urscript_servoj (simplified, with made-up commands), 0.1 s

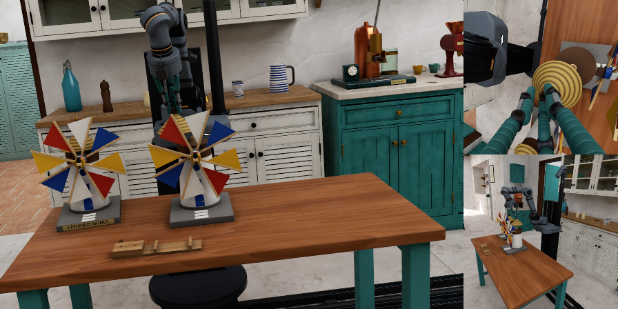R joints -14 24 11 87 -50 134 -20, 412 -3 344, -40 7 -91, 60 77 -21, 21. Torso joints 690. Base. Camera 2079 52 583, -97 7 -24, 9 99 -9
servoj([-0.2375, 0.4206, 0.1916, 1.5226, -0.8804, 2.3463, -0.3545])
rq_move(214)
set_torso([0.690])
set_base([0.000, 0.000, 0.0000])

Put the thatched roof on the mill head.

servoj([-0.2596, 0.4075, 0.2198, 1.4926, -0.8688, 2.3504, -0.3207])
rq_move(225)
